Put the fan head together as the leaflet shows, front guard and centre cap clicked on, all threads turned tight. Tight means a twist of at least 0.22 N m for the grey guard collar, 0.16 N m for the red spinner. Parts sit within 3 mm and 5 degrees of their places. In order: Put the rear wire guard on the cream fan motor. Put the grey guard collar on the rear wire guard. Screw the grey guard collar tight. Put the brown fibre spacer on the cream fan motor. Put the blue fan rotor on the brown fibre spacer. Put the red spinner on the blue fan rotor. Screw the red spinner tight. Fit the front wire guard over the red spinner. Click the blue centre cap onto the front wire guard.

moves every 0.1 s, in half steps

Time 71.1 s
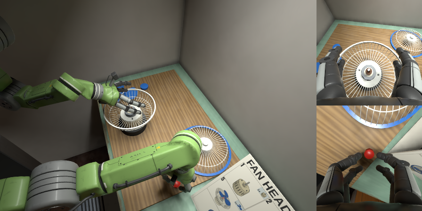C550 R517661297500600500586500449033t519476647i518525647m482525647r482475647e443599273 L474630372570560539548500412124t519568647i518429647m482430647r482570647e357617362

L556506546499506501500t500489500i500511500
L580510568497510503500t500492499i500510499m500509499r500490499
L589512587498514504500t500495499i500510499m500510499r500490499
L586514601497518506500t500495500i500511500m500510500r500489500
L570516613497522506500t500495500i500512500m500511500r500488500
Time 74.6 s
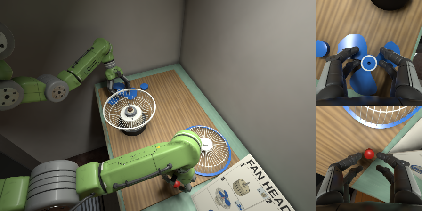C550 R517661297500600500586500449033t519476647i518525647m482525647r482475647e443598273 L447669418526591467421499438047t519531647i518468647m482468647r482533647e390619373

Li500505500m500505500r500495500
Lr500495500
Lt500497499i500503499r500497499
Lt500499500i500501500m500502500r500496500
L499496499m500502500r500496500
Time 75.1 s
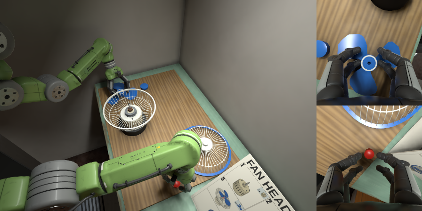C550 R517661297500600500586500449033t519476647i518525647m482525647r482475647e443598273 L447669418526591467421499438038t519526647i518473646m482471647r482529647e390619373

L499490499t500501500r500496500
L499480499m500503500r500496500
L499466499
L499460499
L499456499m500504499r500496499
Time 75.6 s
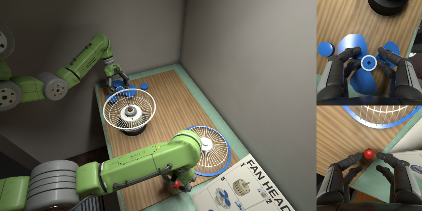C550 R517661297500600500586500449033t519476647i518525647m482525647r482475647e443598273 L447662417526591467422500438039t519527647i518473647m482471647r482528647e390616373

L499466499
L500482500
Lm500504499
Lm500505499r500496499
L499498499
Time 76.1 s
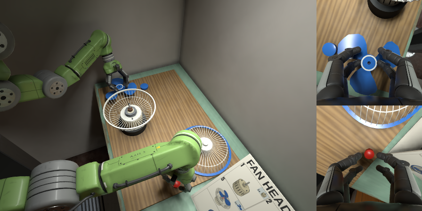C550 R517661297500600500586500449033t519476647i518525647m482525647r482475647e443598273 L447659418526591467422500438039t519527647i518473647m482472647r482528647e390613374

L503484503499494499500
L511458512501484499500m500505498
L523426519501472499500r500495498
L540398520500460500500m500505498
L556386510500454500500m500505499
